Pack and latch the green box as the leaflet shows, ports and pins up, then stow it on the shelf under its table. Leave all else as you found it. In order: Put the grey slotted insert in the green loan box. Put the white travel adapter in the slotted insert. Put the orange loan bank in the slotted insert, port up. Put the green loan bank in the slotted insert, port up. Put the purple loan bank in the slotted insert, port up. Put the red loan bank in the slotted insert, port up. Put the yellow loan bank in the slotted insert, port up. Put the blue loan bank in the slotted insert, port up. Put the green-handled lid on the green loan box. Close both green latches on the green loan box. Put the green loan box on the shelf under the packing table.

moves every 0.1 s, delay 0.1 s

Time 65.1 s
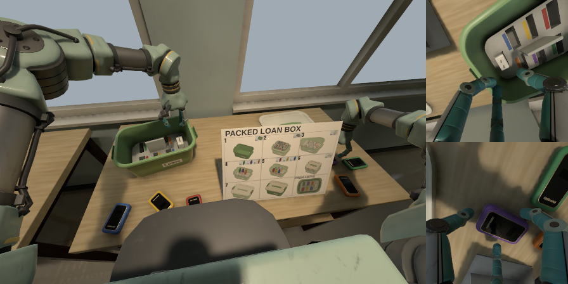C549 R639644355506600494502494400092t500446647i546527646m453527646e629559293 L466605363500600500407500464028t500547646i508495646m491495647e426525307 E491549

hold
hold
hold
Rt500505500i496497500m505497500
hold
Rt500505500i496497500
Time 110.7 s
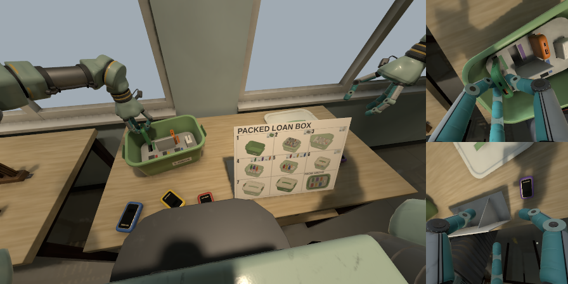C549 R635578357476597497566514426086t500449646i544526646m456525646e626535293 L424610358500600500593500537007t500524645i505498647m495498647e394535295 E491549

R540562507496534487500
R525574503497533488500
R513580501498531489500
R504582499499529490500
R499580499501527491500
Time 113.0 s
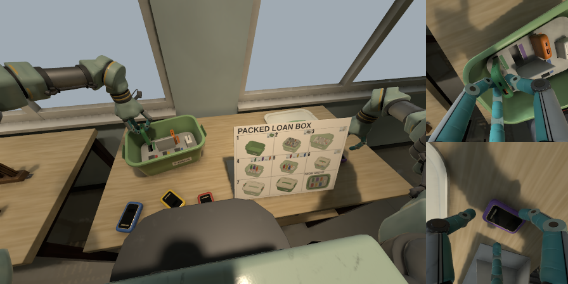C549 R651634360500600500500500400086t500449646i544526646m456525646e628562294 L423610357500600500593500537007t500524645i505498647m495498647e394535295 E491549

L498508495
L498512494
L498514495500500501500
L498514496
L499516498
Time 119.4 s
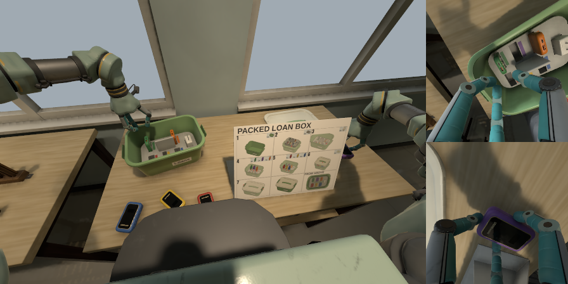C549 R652636358499600501500501400062t500464646i536520646m465519646e630561291 L423604356499600499593502537023t500539646i509495647m491495647e393532293 E491549

R505423469505500509500
R505423467506500510500
R503423466506500510500
R496424465506500511500 L499499499
R486427465507500512500t500513496i475490492
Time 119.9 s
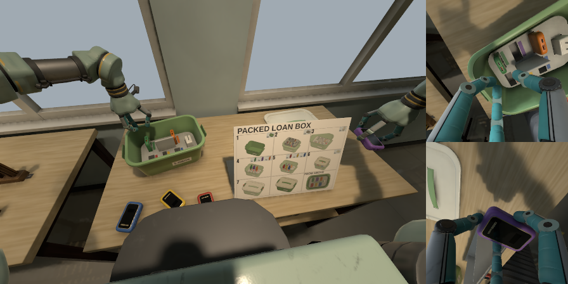C549 R654604348488599508500508400062t500464646i536521646m466519646e639551276 L423604356499600499593501537023t500539646i509495647m491495647e393532294 E491549

R469436465507500513500
R453448467507500513500
R438463470507499512500
R428477474506499512500
R423488477506499511500
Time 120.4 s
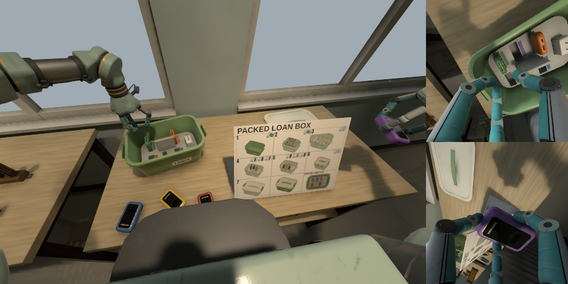C549 R642581336472594518498518402062t500465646i536521646m466520646e643552261 L423604356499600499593501537023t500539646i509495647m491495647e393532294 E491549

R420494479505500511500e504515476 Le503501503
R418497480505500511500i474491492m525491492
R417498481506500511500
R417499481506500511500
R417499481506500512500
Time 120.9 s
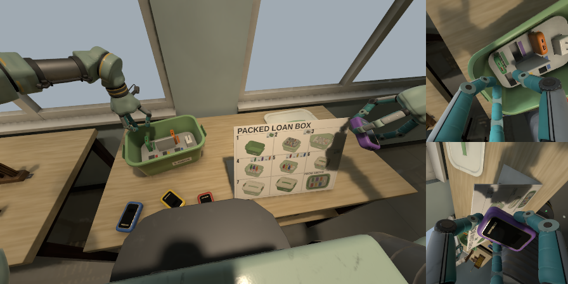C549 R612578328461588525495526403062t500465646i536521646m466520646e645557251 L423605357499600499593501537023t500539646i509495647m491495647e394532294 E491549

R417499481506500512500
R421499481505499511500e499504502
R441499485503499509500
R464498490
hold
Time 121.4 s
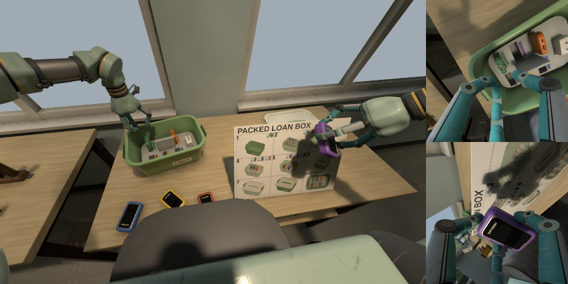C549 R582579322450580532492532406061t500465646i536521646m466520646e646560249 L423605357499600499593501537023t500539646i509495647m491495647e394532294 E491549

hold
hold
Rt500511497i475492492m525492492
R499498499 B500501500
B501509500
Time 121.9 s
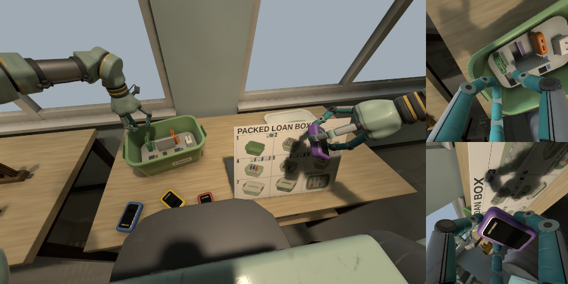C549 R578579321447579532491532406062t500465646i536521646m466520646e645560249 L423605357499600499593502537023t500539646i509495647m491495647e394532294 E491549

B502522500
B502531500
B502530501
B501518501
Ri473492492m525491492
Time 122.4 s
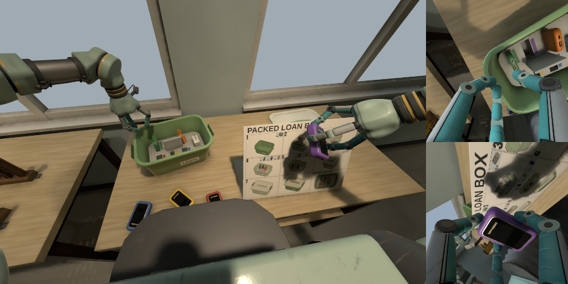C549 R577578321447579531492532406062t500465646i536522646m466521646e646560249 L422605356499600499593501537023t500539646i509495647m491495647e393532294 E491549

hold
hold
hold
hold
hold
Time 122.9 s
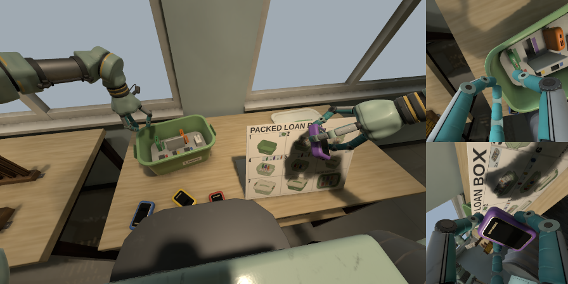C549 R578579321446578531491532406062t500465646i536522646m466521646e643560249 L423604357498600500593502537023t500539646i509495647m491495647e392532294 E491549

hold
hold
Rt500509498i473492492m524492492
hold
hold
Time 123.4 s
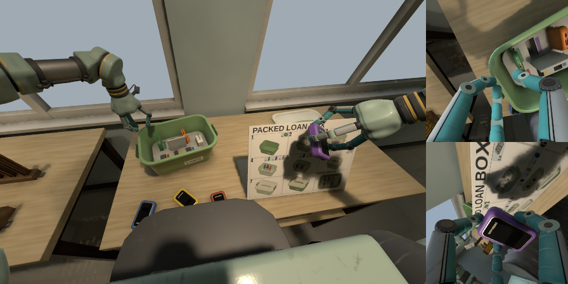C549 R578579321447579532491532406062t500465646i536522646m466521646e646560249 L423605357499600499593501537023t500539646i509495647m491495647e394532294 E491549

Ri473493492m525491492
hold
R497497499m525492492 L500498498
R482491500494504504500 L510488488501502494500
R462482501487510509500 L522475474502505488500
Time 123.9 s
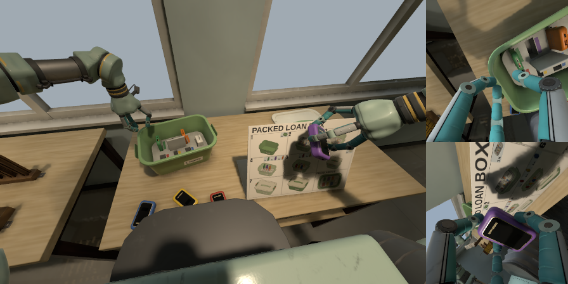C549 R578579321447579531491532406062t500465646i536522646m466521646e646560249 L423605357499600499593501537023t500539646i509495647m491495647e394532294 E491549

R442475502481514513500 L531463463504507482500
R431471502478517515500 L536457456505508479500
R427470502476517515500 L538456454505508477500
R426471502474517515500 L539455453505508477500
R426476503472517514500t500508498e473458559 L540455453505508477500
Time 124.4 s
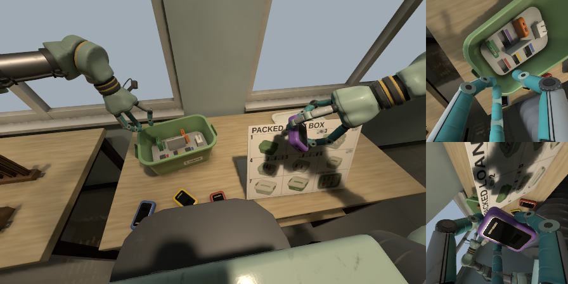C549 R558571322440577524472508404062t500465646i536522646m466521646e643549264 L435593345520598504594480529023t500539646i509495647m491495647e384529284 E491549

R425483503470518514500 L541455453506508477500
R424493504469518513500m525493492 L541459455506507478500
R423503503469518513500 L542465457506507479500
R425515503469518512500 L540484467505505483500
R427525503469517512500e459493554 L537504479503504488500
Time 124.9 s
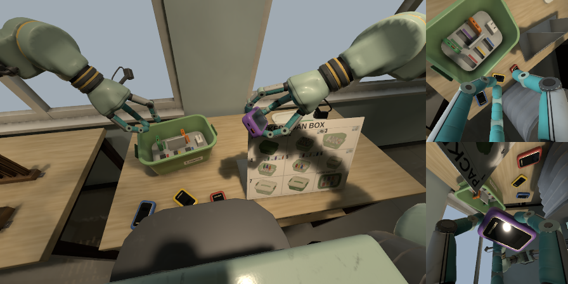C549 R529565323431572509453466419062t500465646i536522646m466521646e631535286 L452576328547588508586452517023t500539646i509495647m491495647e374531273 E491549

R431533503469516510500e457501553 L527513490
R434539504469515509500 L517511496
R436542503469515508500
R436544503469514507500t500508498
R436545502469513506500
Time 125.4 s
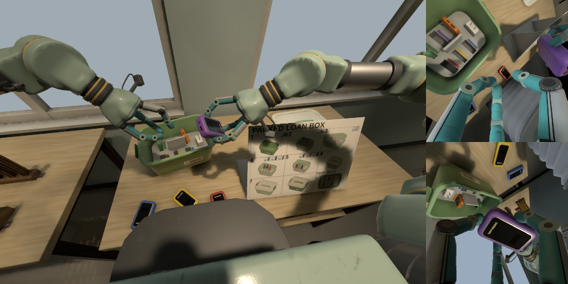C549 R502577324423564496445432452062t500465646i536522646m466521646e614535307 L463578323556582509581443513023t500539646i509495647m491495647e374536274 E491549

R438544502470512505500
R452535502476509504500
R471521501
hold
hold
